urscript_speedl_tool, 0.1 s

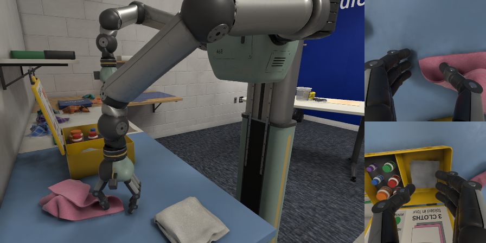R -284 166 827, 0 100 -1, 51 -1 -86, 36, tips 0 -28 145, 23 26 147, 0 26 147, -23 26 147. L -178 390 500, -2 100 -1, -99 -2 -13, 51, tips 0 35 145, 23 -34 147, 0 -33 147, -23 -34 147. Base. Camera 412, 0 28 96, 100 -1 0

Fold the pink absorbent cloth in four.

speedl(in_tool([0.000, 0.000, 0.000, 0.00, 0.00, 0.00]), a=5) # right
rq_move(182) # right
set_thumb([0.000, 0.000, 0.000]) # right
set_index([0.000, 0.000, 0.000]) # right
set_middle([0.000, 0.000, 0.000]) # right
set_ring([0.000, 0.000, 0.000]) # right
speedl(in_tool([0.000, 0.000, 0.000, 0.00, 0.00, 0.00]), a=5) # left
rq_move(151) # left
set_thumb([0.000, 0.000, 0.000]) # left
set_index([0.000, 0.000, 0.000]) # left
set_middle([0.000, 0.000, 0.000]) # left
set_ring([0.000, 0.000, 0.000]) # left
set_base([0.000, 0.000, 0.00])
